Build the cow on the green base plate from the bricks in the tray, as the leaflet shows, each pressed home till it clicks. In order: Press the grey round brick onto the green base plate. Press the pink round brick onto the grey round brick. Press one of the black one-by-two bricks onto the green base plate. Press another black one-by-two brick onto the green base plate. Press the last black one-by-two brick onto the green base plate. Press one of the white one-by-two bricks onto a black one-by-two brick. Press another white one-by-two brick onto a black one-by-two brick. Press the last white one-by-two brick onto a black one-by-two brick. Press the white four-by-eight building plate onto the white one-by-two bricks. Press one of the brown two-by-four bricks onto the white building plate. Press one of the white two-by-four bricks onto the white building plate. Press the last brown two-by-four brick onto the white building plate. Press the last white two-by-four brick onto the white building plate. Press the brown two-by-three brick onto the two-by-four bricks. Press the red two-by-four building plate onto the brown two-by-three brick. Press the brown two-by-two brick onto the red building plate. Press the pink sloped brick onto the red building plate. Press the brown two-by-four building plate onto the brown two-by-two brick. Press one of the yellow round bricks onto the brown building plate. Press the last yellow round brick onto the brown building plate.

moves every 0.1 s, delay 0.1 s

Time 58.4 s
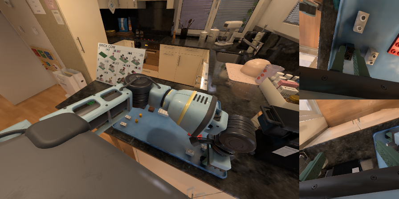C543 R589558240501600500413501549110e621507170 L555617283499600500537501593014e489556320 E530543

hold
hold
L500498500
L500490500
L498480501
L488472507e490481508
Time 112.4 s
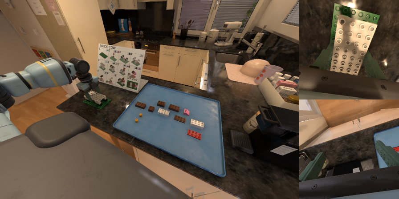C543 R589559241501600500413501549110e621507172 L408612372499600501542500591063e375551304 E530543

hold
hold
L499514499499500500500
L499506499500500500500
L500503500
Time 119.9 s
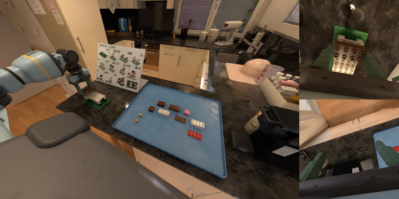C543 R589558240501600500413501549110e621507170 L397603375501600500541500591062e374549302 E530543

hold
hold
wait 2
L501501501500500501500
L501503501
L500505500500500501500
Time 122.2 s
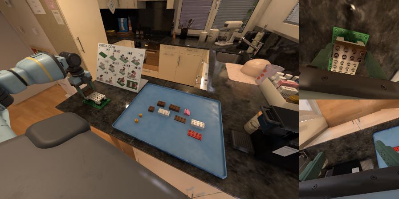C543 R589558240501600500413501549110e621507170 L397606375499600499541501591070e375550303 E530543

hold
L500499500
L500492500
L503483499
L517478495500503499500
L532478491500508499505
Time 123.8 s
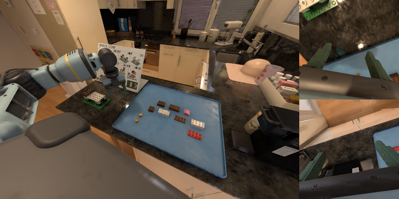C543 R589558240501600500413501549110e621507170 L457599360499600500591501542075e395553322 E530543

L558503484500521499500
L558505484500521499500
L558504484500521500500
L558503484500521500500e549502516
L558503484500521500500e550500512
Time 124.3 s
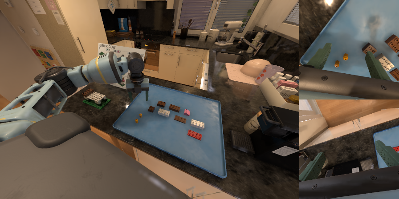C543 R589558240501600500413501549110e621507170 L489601351499600500600501502075e420556332 E530543

L557505484500521499500e550502508
L552508485500521499500
L543513487500519500500
L528514492501514499500
L514514497500508499500
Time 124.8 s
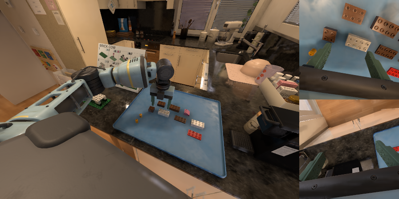C543 R589559240501600500413501549110e621507170 L517606344499600500594500465075e442559335 E530543

L504510499500503500500
L501505500500501500500
L500501500
hold
hold
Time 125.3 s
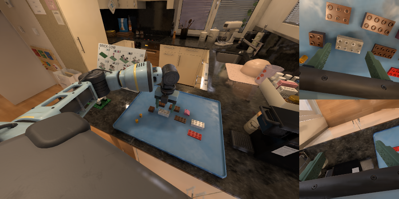C543 R589559240501600500413501549110e621507170 L519609344500600500592500460075e444560334 E530543

L500505501
L500510501
L500515501
L500516500501500500500
L500514500
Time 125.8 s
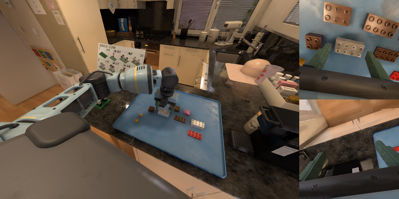C543 R589559240501600500413501549110e621507170 L519615344500600500592500460075e444563334 E530543

L500510500
L499506500
L500503500500500500477
L500501500
L500501500
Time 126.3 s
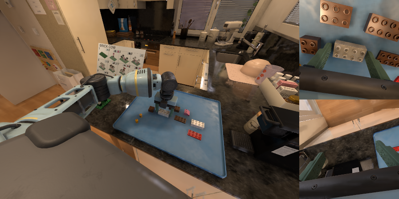C543 R589559240501600500413501549110e621507170 L519618344500600501592500460063e444564334 E530543

hold
L500499500
L500491500
L498480501500499500500
L488470503500494500500
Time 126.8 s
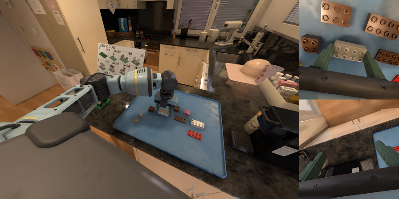C543 R589559240501600500413501549110e621507170 L519614344500600501592500461062e443563334 E530543

L475465506499488500500e477482503
L458473511499482500500e462485501
L446484515500478500500e451492497
L440492516500476501500e447495492
L439493516499476501500
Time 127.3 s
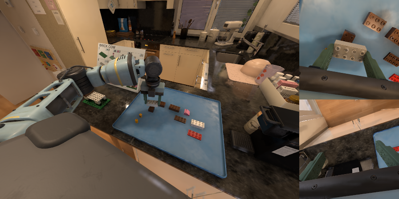C543 R589558240501600500413501549110e621507170 L495601350500600501600500495062e421556332 E530543

L440493515499476500500
L439494515500476500500
L439494516500476501500
L440494516499477501500
L440494516500477500500
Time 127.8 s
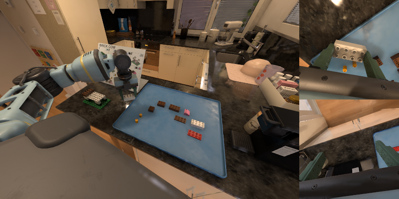C543 R589558240501600500413501549110e621507170 L462598358499600500592501539062e396553322 E530543

L439494516500476500500
L439494516500476501500
L440494516500477501500
L440494516500477501500
L440494515500476500500
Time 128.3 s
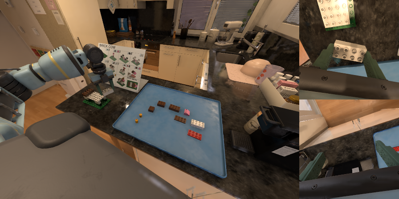C543 R589558240501600500413501549110e621507170 L428594366499600499566501575062e380550309 E530543

L442496514500477500500
L447499514500480501500
L462507510500488501500
L479515505
L492514503
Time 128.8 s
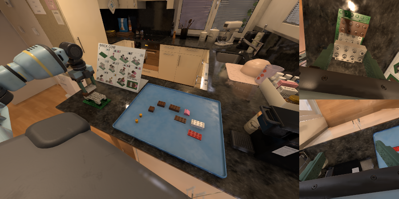C543 R589558240501600500413501549110e621507170 L405596372499600499542501591062e375549303 E530543

L499508501
L501503500
L500502500
L500501500
hold
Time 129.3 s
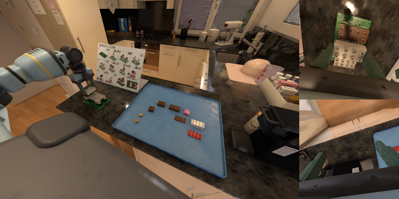C543 R589558240501600500413501549110e621507170 L404599372499600499542501591062e375549302 E530543

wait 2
L501503500501500500500
L501506501
L501508501
L500510500
L499510500
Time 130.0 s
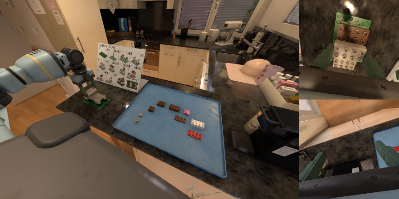C543 R589558240501600500413501549110e621507170 L405601372499600500542501591062e374549302 E530543

L499508500
L500507500
L500508500
L500510500
L500514500499500500500
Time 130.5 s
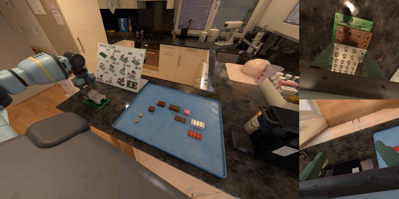C543 R589558240501600500413501549110e621507171 L404605372499600500542500591062e374550302 E530543

L499517500498500501500
L499519499
hold
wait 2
L500510500
L500504500499500500500
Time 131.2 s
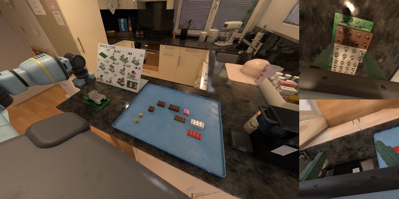C543 R589559240501600500413501549110e621507171 L404606373499600500542500591062e374550303 E530543

L500502500
L500500500500500500510
L500500500500500500508
hold
hold
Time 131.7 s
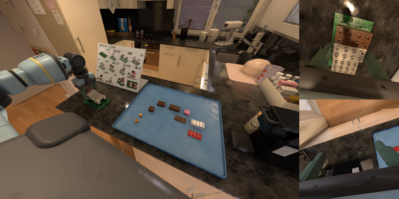C543 R589558240501600500413501549110e621507170 L404606372499600500542500591070e374550302 E530543

L500498499
L500490499
L503482499500499500500
L519479497500496500500
L538480495500492500505
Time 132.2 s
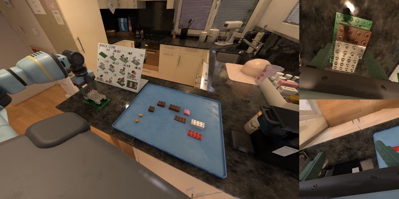C543 R589558240501600500413501549110e621507170 L406600372499600500540500592070e375549303 E530543

L552488493499486500500
L559498491499481500500
L562504490500480500500
L562504490500479500500
L562503490499479499500e530507525
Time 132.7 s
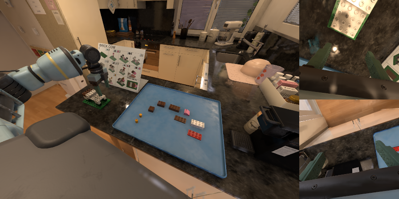C543 R589558240501600500413501549110e621507170 L436597368499600500511500599075e386554314 E530543

L563503490500479499500e534507525
L562503490500479500500e537508524
L562504490500479500500e541508523
L562504490500479500500
L562504490500480500500
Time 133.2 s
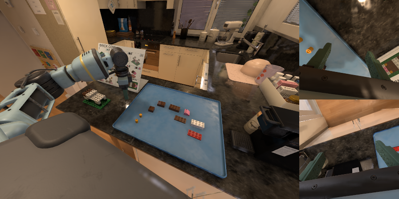C543 R589558240501600500413501549110e621507170 L470599363499600500472500596075e407558328 E530543

L561504490500480499500
L562503490500479499500
L562503490500479500500e554503510
L562504490500479500500e555501506
L562504490500479499500e556501502
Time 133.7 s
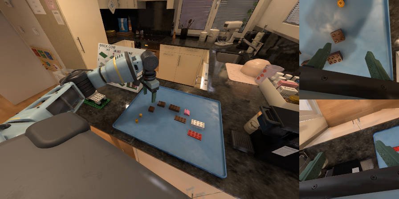C543 R589558240501600500413501549110e621507170 L504601358499600500437499578075e437561334 E530543

L561504490500480499500
L555508491500480500500
L548512492501480500500
L532515495501485500500
L516516497500491499500
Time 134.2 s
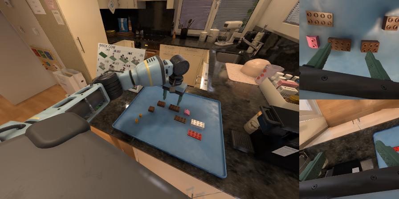C543 R589558240501600500413501549110e621507170 L534605353499600500413499549075e463562331 E530543

L505511500500496499500
hold
hold
hold
L500506501
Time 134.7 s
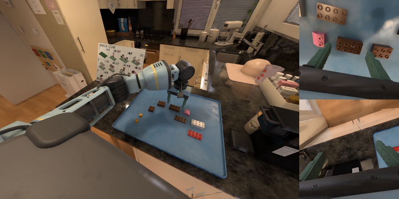C543 R589558240501600500413501549110e621507170 L536609353500600500410500544075e464564331 E530543

L500511503500499501500
L500515502
L500516501
L500515500
L500511500
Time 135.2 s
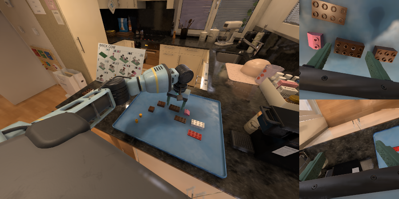C543 R589558240501600500413501549110e621507170 L536615354499600500410499544075e465567330 E530543

L500507500
L500503500500500500477
hold
hold
hold
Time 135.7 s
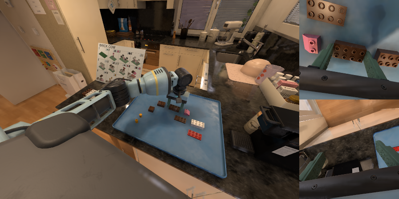C543 R589558240501600500413501549110e621507170 L536618354499600500410499544062e465568329 E530543

L500499500
L500491500
L498481500500501500500e497488504
L489471501500505500500
L478466503500510500500
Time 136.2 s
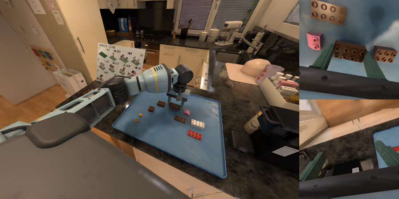C543 R589558240501600500413501549110e621507170 L534610354499600500412499547062e462564331 E530543

L461473506499516500500
L447485507499520500500
L441492508499521500500
L440493508500521500500e444495501
L441494508500522500500e446493498
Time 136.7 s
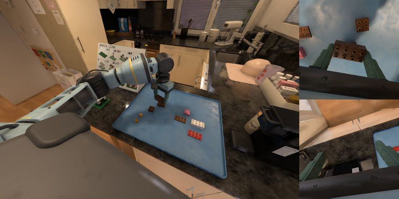C543 R589558240501600500413501549110e621507170 L507601357500600500434499575062e436561334 E530543

L441494508500522501500
L440496508499521501500
L440494508499521500500
L440495508500522500500
L440494508500522500500
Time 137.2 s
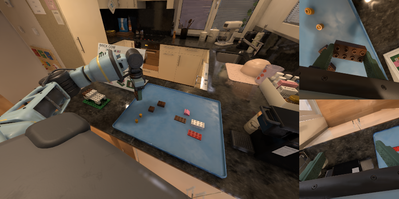C543 R589558240501600500413501549110e621507170 L474598361500600500469500595062e408558328 E530543

L440494508500521501500
L441494508500521501500
L441494509500522500500
L440494509500522500500
L440494508500522500500
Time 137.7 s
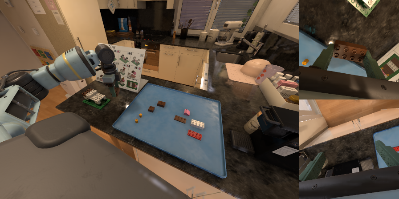C543 R589558240501600500413501549110e621507170 L441595365499600500510500600062e386553315 E530543

L441494508500521500500
L443496507500520501500
L449501506500518501500
L464509505500511500500
L480515503
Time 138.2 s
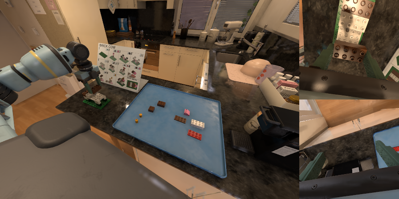C543 R589558240501600500413501549110e621507170 L414594368499600499541501591062e375549304 E530543

L492513501
L498507501
L501503500
L501502500
hold
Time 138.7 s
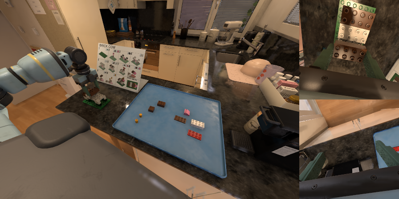C543 R589558240501600500413501549110e621507170 L412599368499600499542501591062e375549303 E530543

hold
hold
L501503500
L501506501501500500500
L501509501
L500511500
